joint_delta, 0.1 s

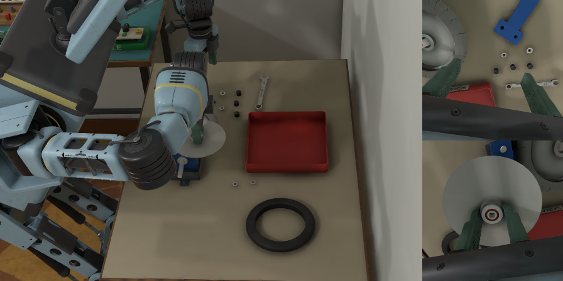R joints 136 26 -91 112 -75 90 -94, 429 -67 173, -1 0 -100, 1 100 0, 33. L joints 125 51 -78 124 -80 101 -128, 417 211 167, 0 0 -100, 38 93 0, 88. Torso joints 341. Base. Camera 679 -1379 1322, -12 74 -66, 99 9 -9

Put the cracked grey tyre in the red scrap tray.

R498568497508494514442467 L516423484511510483644500 B500500500
